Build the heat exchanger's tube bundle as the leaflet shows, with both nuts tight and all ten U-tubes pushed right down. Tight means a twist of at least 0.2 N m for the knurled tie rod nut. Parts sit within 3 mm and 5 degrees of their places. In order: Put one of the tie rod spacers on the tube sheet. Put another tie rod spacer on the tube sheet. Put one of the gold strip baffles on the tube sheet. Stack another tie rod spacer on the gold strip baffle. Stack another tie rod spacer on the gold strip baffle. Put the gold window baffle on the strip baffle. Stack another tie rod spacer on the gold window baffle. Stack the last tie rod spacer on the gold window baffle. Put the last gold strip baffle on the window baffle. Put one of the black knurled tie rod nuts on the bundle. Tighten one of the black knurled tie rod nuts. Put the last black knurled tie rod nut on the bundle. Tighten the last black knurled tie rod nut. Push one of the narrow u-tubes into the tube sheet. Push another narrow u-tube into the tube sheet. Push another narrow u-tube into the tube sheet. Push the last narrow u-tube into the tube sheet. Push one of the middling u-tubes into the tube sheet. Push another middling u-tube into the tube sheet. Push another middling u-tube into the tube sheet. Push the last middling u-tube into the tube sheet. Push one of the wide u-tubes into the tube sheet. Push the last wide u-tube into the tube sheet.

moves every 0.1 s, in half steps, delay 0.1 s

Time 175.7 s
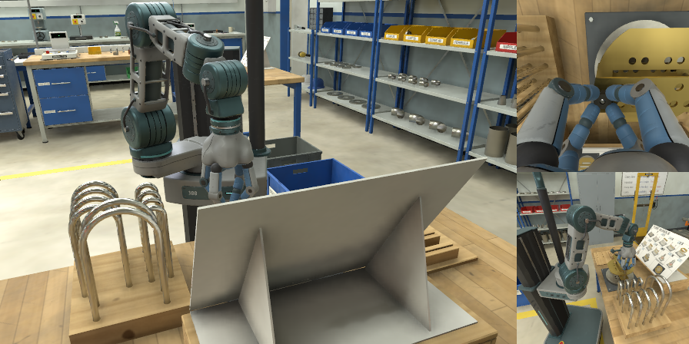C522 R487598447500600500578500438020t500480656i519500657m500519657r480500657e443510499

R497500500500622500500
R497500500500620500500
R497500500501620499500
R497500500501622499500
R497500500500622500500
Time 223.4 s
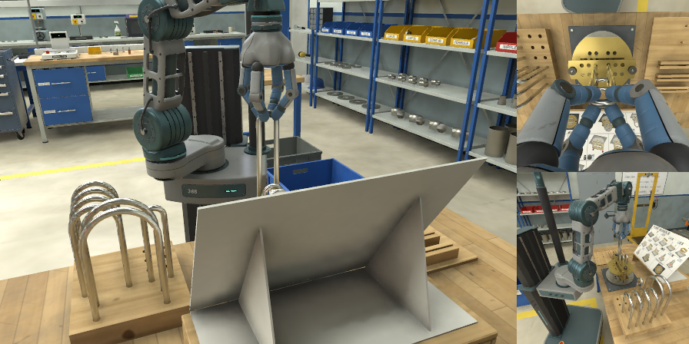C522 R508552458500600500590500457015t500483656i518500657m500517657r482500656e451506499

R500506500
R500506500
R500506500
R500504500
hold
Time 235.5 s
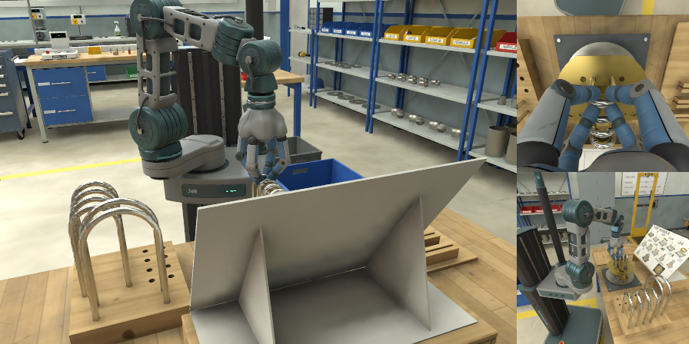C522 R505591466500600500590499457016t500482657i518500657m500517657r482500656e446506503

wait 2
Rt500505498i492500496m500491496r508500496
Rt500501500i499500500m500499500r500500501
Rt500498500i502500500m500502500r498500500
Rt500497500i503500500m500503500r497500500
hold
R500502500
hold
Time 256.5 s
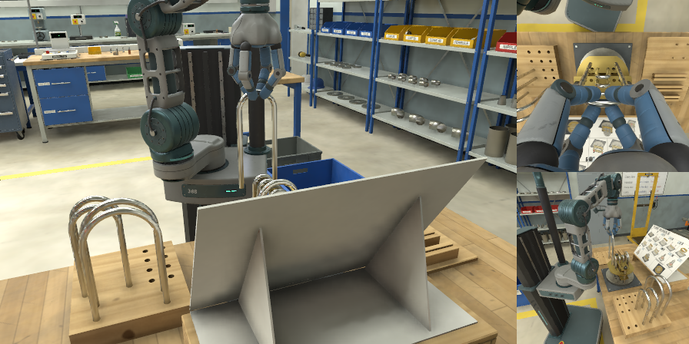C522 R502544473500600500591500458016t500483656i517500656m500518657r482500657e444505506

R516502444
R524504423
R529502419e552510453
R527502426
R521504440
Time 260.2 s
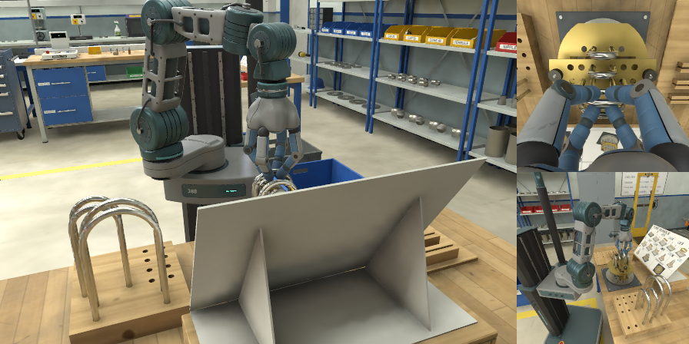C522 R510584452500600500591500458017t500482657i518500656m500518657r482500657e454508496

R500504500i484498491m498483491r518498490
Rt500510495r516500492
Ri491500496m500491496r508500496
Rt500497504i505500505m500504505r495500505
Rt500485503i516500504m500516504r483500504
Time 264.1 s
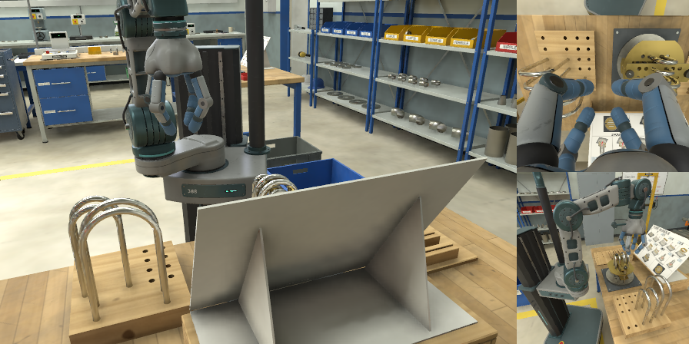C522 R458552444501600500591499458042t500469657i530500657m500531658r469500658e432505510

R382506472
R394536464
R410562458
R428582455
R444590457
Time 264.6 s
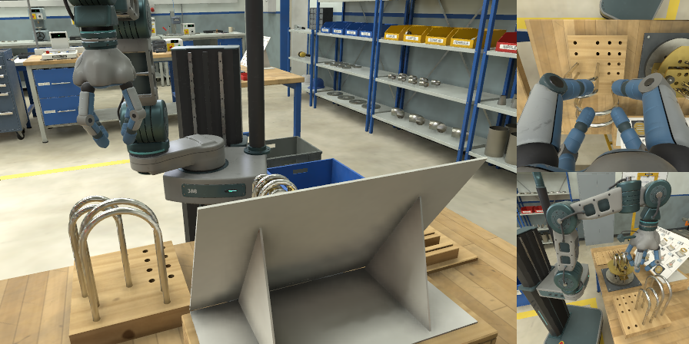C522 R432558437501600500591500458042t500469657i530500657m500531658r469500658e428506507

R458576466
R471554475
R486528485
hold
R500502500
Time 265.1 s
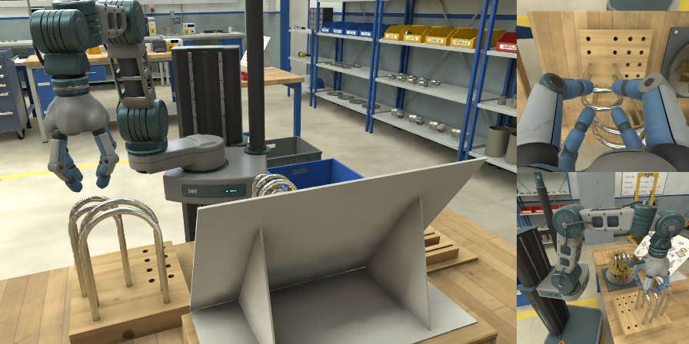C522 R422575429500600500591500458042t500469657i530500657m500531658r469500658e425508501

hold
hold
R501520499t500505500i496500500m500494500r505500500
R501538499
R501546499t500505500i496500500m500494500r505500500
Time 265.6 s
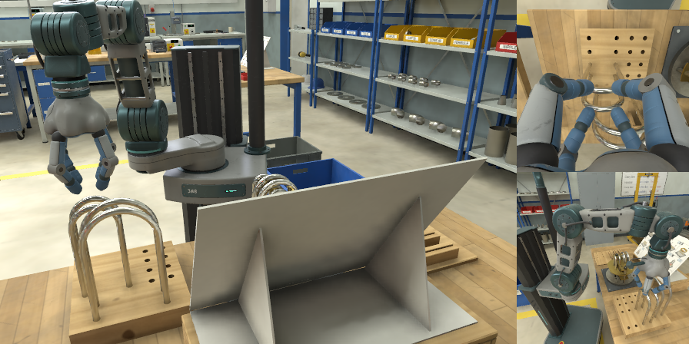C522 R422578429500600500591500458037t500472657i529500657m500528658r472500658e425508501

R501542499t500505500i496500500m500494500r505500500
R500526500t500505500i496500500m500494500r505500500
Rt500505500i496500500m500494500r505500500
Rt500505500i496500500m500494500r505500500
Rt500499500i496500500m500499500r505500500
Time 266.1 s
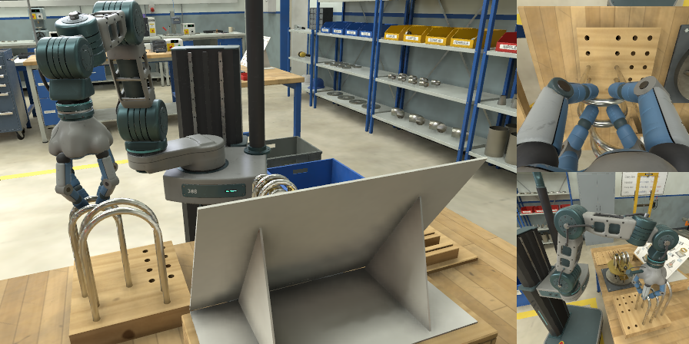C522 R422585428500600500591500458022t500479658i523500657m500520658r479500658e425509500

Rt500499500i495500500m500500499r501500500
Rt500502499i499500499m500496498r502500499
Rt500511496i489500495m500485494r513500494
Rt500517492i478500488m500474487r524500487
Rt500520489i471500482m500469481r530500481
R500496500
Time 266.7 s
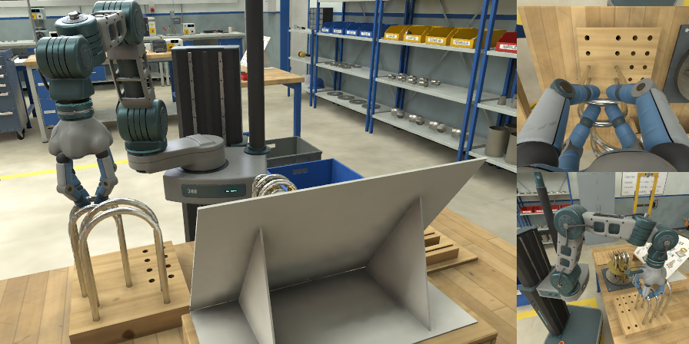C522 R422585428500600500591500458016t500482657i519500657m500517657r483500657e425509500

R500488500i473500483r527500482
R500486500
R500490500r527500483
hold
hold
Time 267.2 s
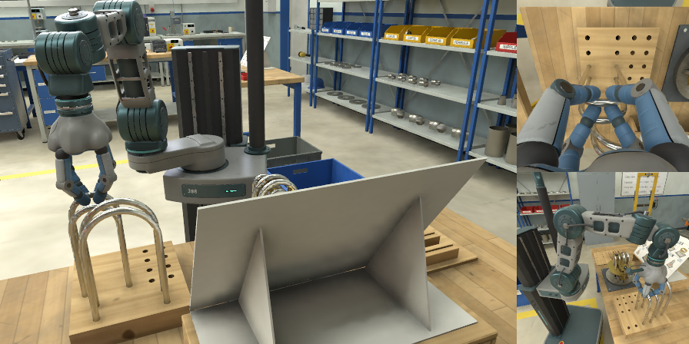C522 R422583428500600500591500458015t500482656i519500656m500516657r483500657e425508500

hold
R501470501
R504440504
R526424522
R545428540501500501500
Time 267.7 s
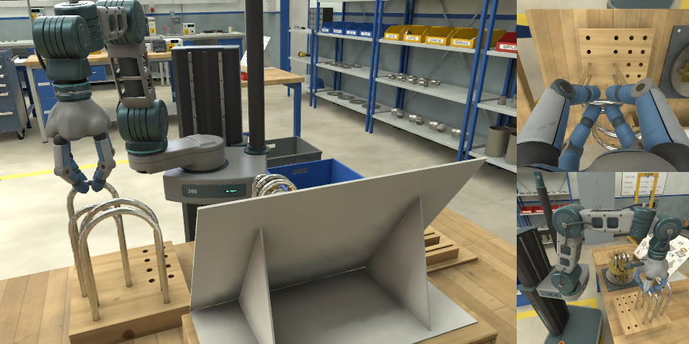C522 R424573430500600500591500458015t500482656i519500656m500516657r483500657e426507503

R541450538
R526474525
R516488515
R515490513
R516488515
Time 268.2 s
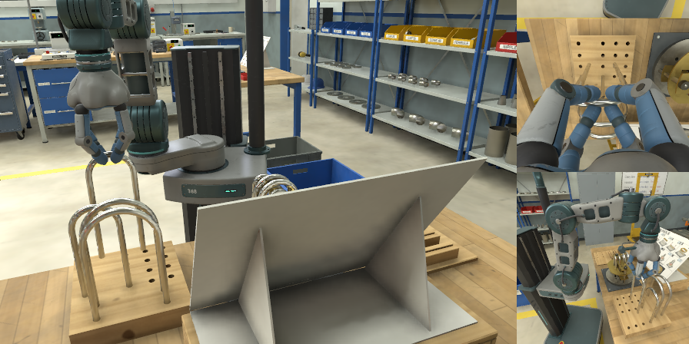C522 R431565437500600500591500458015t500482656i519500656m500516657r483500657e428506508

R516488515
R515488513
R515488513e514498509
R516488512e519498509
R518490511i474500484m501471480e514500512
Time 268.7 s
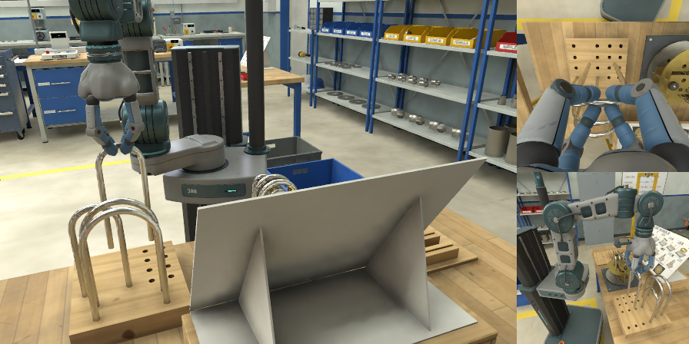C522 R436561441500600500591500458015t500482656i519500656m500516657r483500657e430505512

R520488519
R546472542
R582458560
R605456567m501471481
R611462561
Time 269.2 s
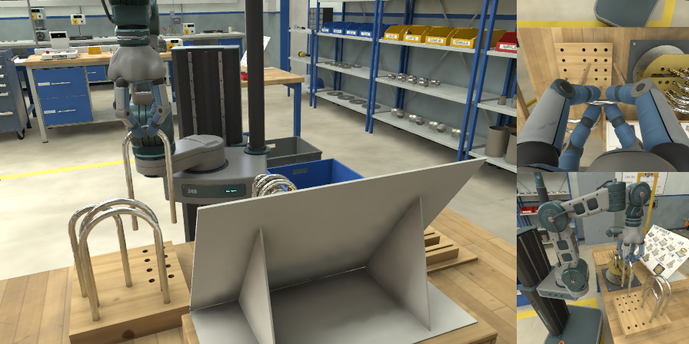C522 R452554452499600499591501458015t500482656i519500656m500516657r483500657e432506520

R612466557m501471480
R615466557m501471480
R617468556m501471480
R615472551m501471480
R616480543m501471480
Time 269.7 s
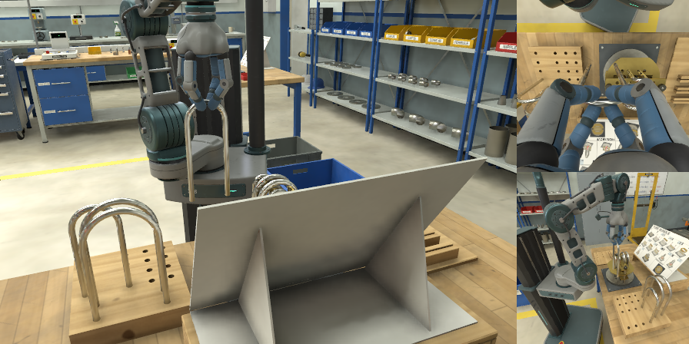C522 R481546467499600499591501458015t500482656i519500656m500516657r483500657e436507516

R612488533m501471480
R594494522m502471480
R570498514m502471480
R538500509m502471480
R514500503m502471480
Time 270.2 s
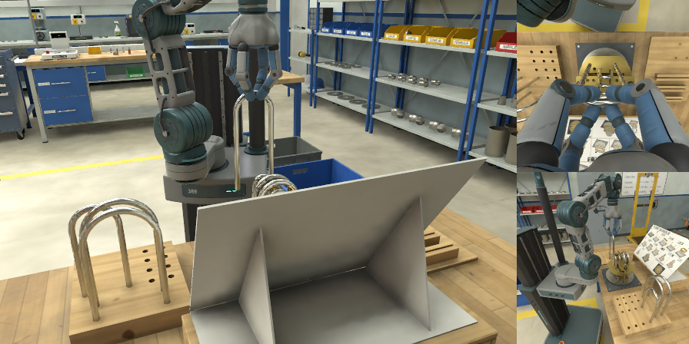C522 R502544473499600500591501458015t500482656i519500656m500516657r483500657e446506508

Rm502471480
Rm502471480
Rm502471480
R502498490m502470480
R508498473m502470480
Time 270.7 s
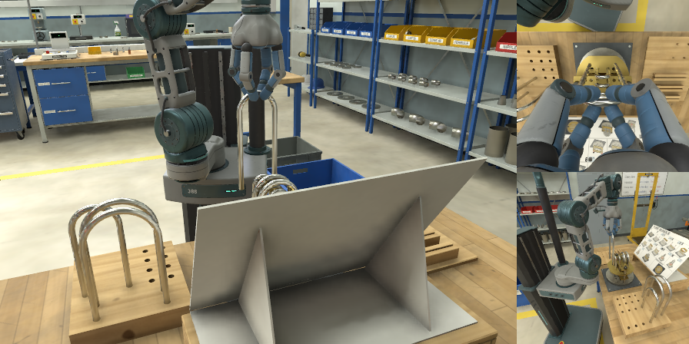C522 R503544472500600500591500458015t500482656i519500656m500516657r483500657e447506508

R516500455m502470480
R522502444m502470480
R521502446m502470480
R515502454m502470480
R510500469m502470480
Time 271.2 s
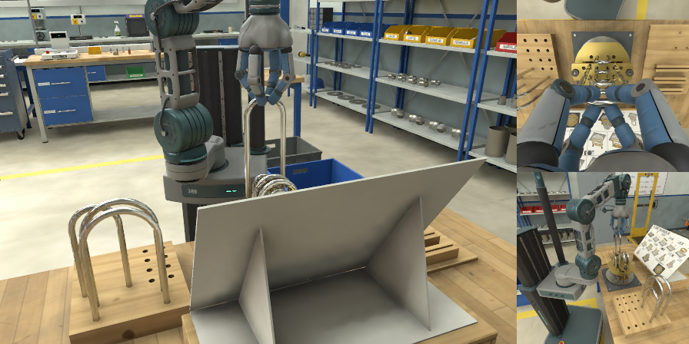C522 R507544460499600501591501458015t500482656i519500656m500516657r483500657e454505503

Rm502470480
Rm502470480
Rm502470480
Rm502470480r526500484
R500500500m502470480
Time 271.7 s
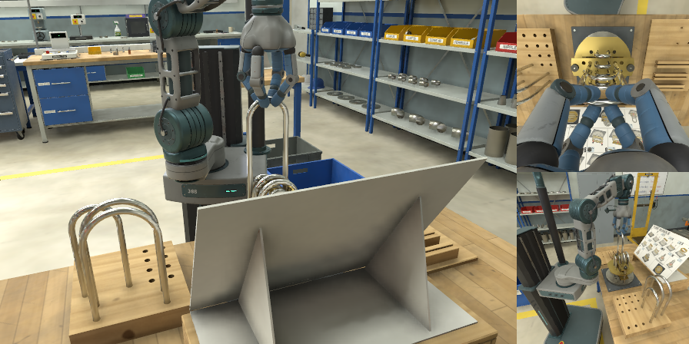C522 R508545458500600500591501458015t500482656i519500656m500516657r483500657e457505501

R500506503500502500500m502470480
R497510506500504500500t501518490m503470480
R498510504t501518490m503470480
R499506501t501518490m503470480
R500506500t501518490m503470480
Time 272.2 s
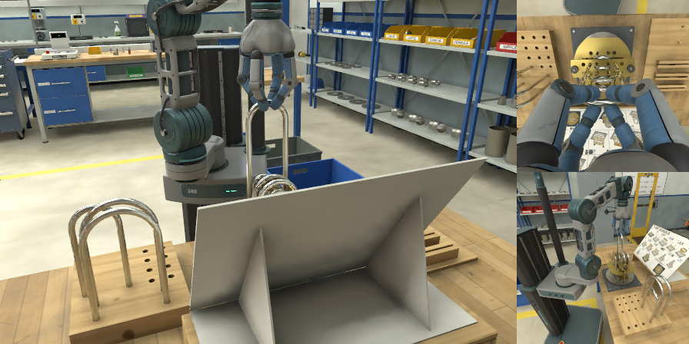C522 R508547458500600500590501456015t500482656i519500656m500516657r483500657e456505502

R500506500t501518490m503470480
R500506500t501518490m503470480
R500506500t501518490m503470480
Rt501518490m503470480
Rt501518490m503470480
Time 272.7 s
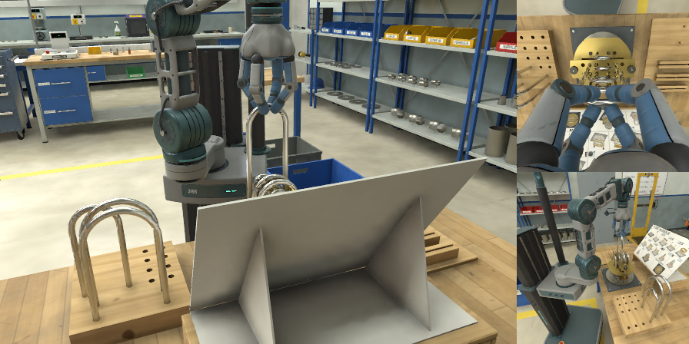C522 R508548458500600500590501456015t500482656i519500656m500516657r483500657e455505502

Rt501518490m503470480
Rt501518490m503470480
Rt501518490m503470480
Rt501518490m503470480
Rt501518490m503470480
R500506500t501516491i478499487m503473482r523499486
R500520500t501515492i480499489m503475484r521499488
R499538499t501514493i482499490m503476485r519499489
R497558500t501513494i483499491m503477486r518499490
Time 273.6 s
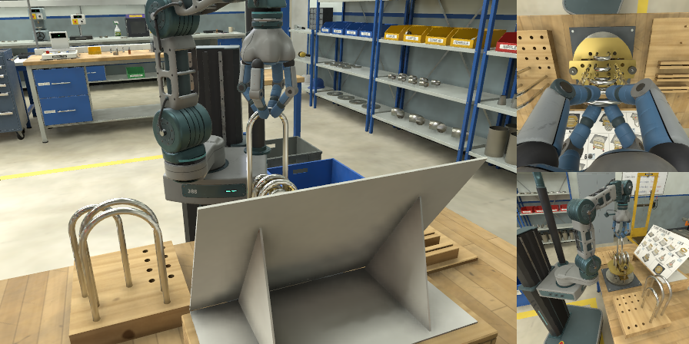C522 R508551458499600500590501456015t500482656i519500656m500516657r483500657e455505502

R494570503t501512494i484499492m503478487r517499491
R491568502t501512494m503478487r516499491
R496566501t501512494i485499492m503479487
R499570499t501512494m503479488r516499492
R500572500t501512494m503479488r515499492
